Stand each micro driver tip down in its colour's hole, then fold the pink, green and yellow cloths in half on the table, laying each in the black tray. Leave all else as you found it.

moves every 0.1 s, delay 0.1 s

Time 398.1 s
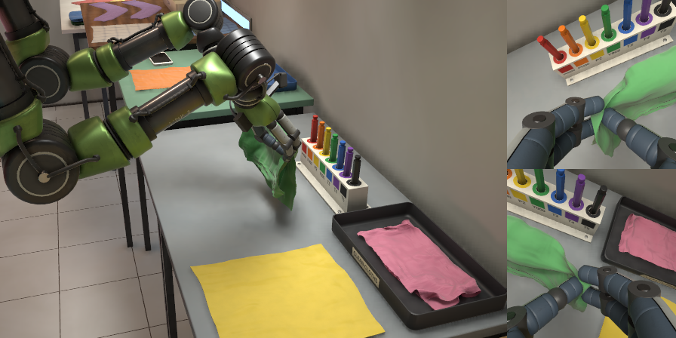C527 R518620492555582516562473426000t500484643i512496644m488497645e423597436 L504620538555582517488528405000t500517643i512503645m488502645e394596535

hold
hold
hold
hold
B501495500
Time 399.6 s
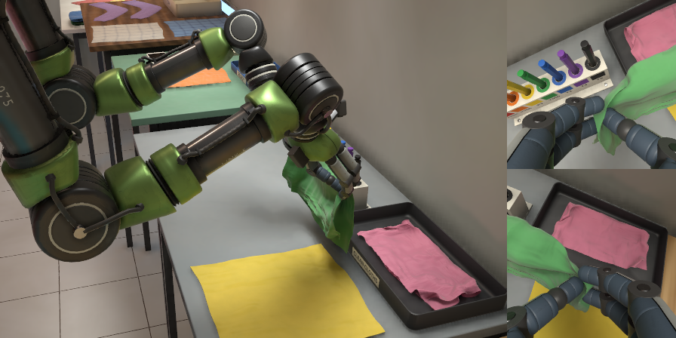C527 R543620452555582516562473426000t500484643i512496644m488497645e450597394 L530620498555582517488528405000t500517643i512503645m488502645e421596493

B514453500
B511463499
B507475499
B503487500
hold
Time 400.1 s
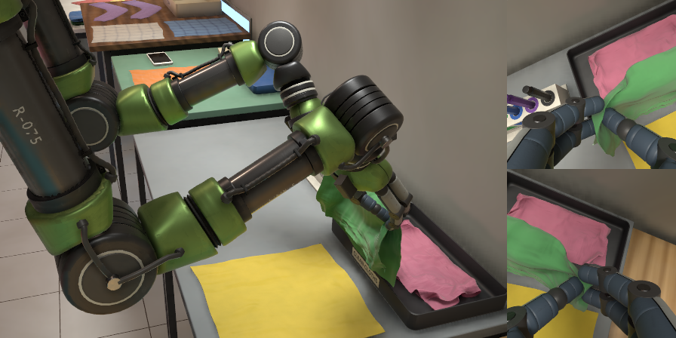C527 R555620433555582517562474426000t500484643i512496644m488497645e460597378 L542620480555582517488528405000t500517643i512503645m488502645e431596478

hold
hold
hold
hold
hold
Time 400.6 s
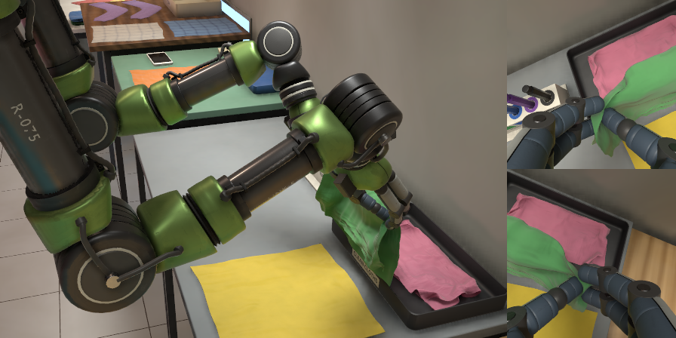C527 R554620435555582516562473426000t500484643i512496644m488497645e460597379 L541620481555582517488527405000t500517643i512503645m488502645e431596478

hold
hold
hold
hold
hold
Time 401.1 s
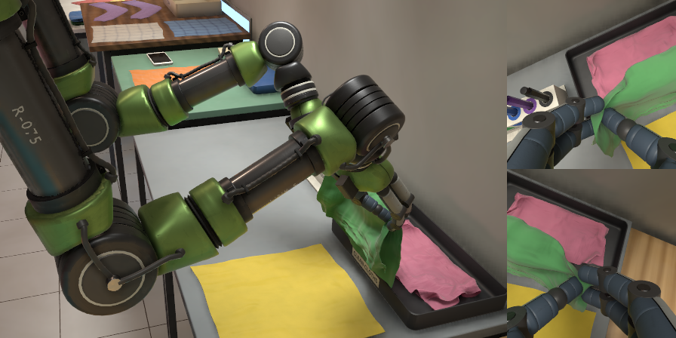C527 R555620434555582516562473426000t500484643i512496644m488497645e460597379 L541620480555582517488528405000t500517643i512503645m488502645e431596478

hold
hold
R502499499 L502499499
R505499499 L505499499
R509499499 L509499498
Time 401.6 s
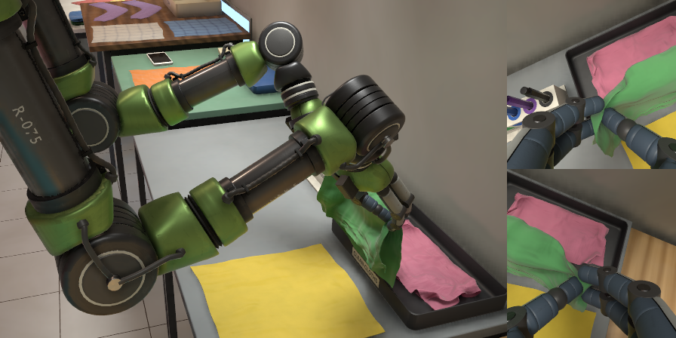C527 R555620434555582516562473426000t500484643i512496644m488497645e460597379 L542620480555582517488528405000t500517643i512503645m488502645e432596478

R513500498500499501500 L513500498500500501500
R516503498499499501500 L516503498
R517507498 L517508498
R515512498499500501500 L515512498500501501500
R513515499499500501500 L512516499499501501500
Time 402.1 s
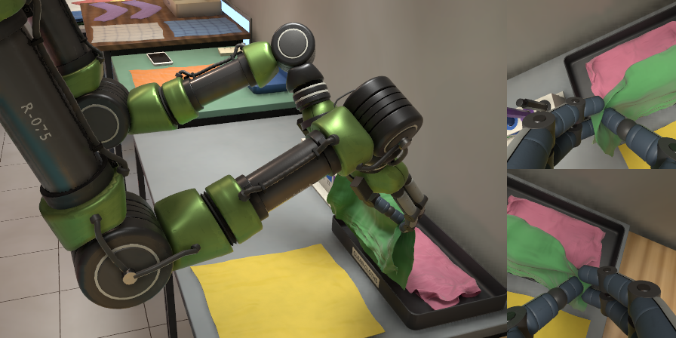C527 R561621433554583516563473427000t500484643i512496644m488497645e465595380 L548622480554582517488527405000t500517643i512503645m488502645e437594478

R510517500499499501500 L509518500
R507519501 L508519500499500501500
R506520501 L507520501500500501500
R506520501500499501500 L506520501500500502500
R508519502499499502500 L508519502500501502500
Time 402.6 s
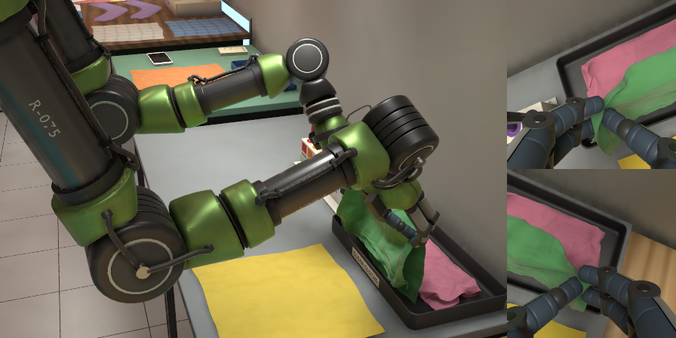C527 R565629434553583516563473427000t500484643i512496644m488497645e468594381 L552629480553583516487526404000t500517643i512503645m488502645e440593478

R510518503 L510518503500501502500
R511517504499500502500 L512516504499501502500
R513516504499500503500 L513516505499500503500
R514514504 L514514505
R514513504499499502500 L515514505500500503500
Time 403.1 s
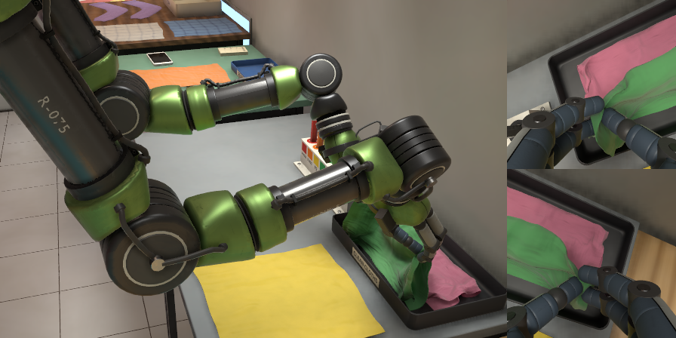C527 R569636435550585515565475428000t500484643i512496644m488497645e473592383 L556637481550585515485525404000t500517643i512503645m488502645e446591480

R514513504499499502500 L514513504
R514513504499500502500 L514513504500500502500
R514512504499500502500 L514512504499500502500
R514512504 L513512505
R513511504 L513511504
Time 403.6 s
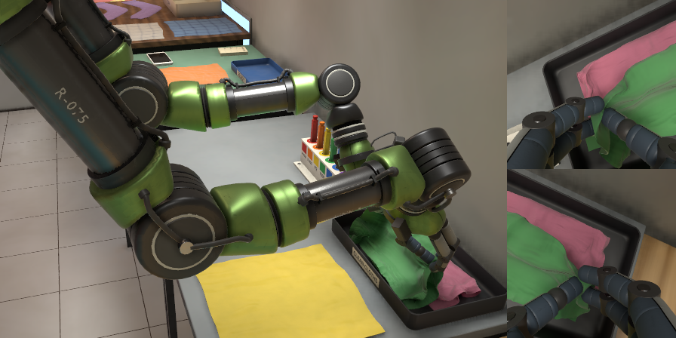C527 R575642437547587514566476429000t500484643i512496644m488497645e480588385 L563642483547587514484524404000t500517643i512503645m488502645e454587481

R513511504500500501500 L512511504500501501500
R512511503500500502500 L511510503500501501500
R512510503 L511510504500501502500
R510511503499499502500 L510510503
R510510503 L510510503
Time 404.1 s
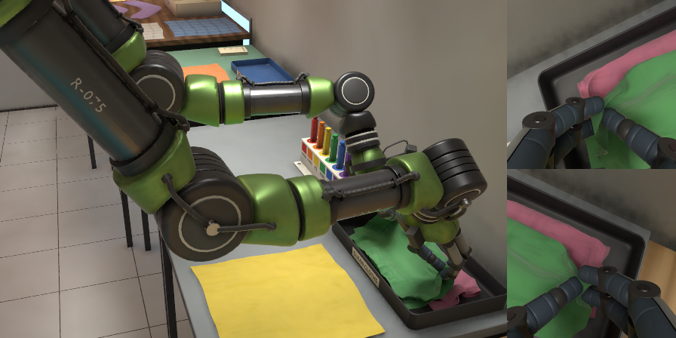C527 R581647438546588514566477429000t500484643i512496644m488497645e487584387 L568647484545588513483524404000t500517643i512503645m488502645e461582482

R509510503 L509510503500500501500
R508509502 L508509503
R508508502500500501500 L507508503
R506507502 L505506502500500501500
R505505502 L504505501
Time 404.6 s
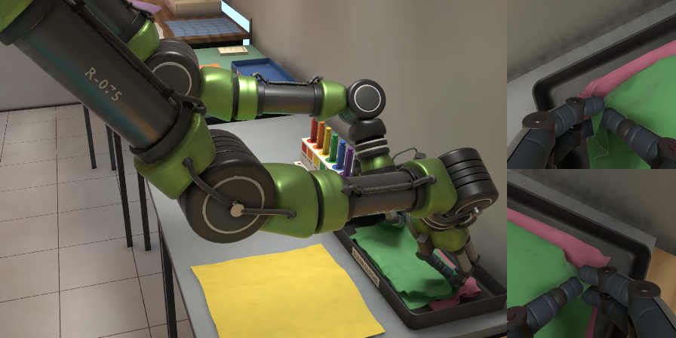C527 R585651439544589513567477430000t500484643i512496644m488497645e493579390 L571651486544589513482523404000t500517643i512503645m488502645e466578483

R503504501 L503503501
L501502500
hold
hold
hold
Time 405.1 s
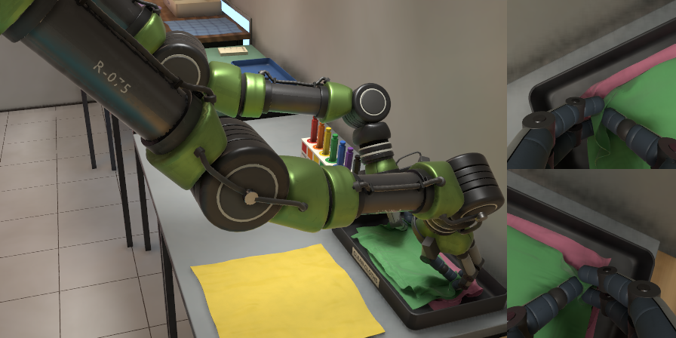C527 R586653440544589513567478430000t500484643i512496644m488497645e495578390 L573653486544589513482523404000t500517643i512503645m488502645e469576484

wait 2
R500499499t500506498i500498499m500497498 L499499501t500494498i500503498m500503498
R500498498t500499500i500511501m500510501 L499498502t500501500i500490501m500490501
R501498497t500491502i500521502m500525502 L499497503t500508502i500475502m500478502
R501497497t500487502i500527502m500529502 L499497504t500512502i500471502m500473502
R501497497i500522502 L499497504m500479501
R501497498 L500497504
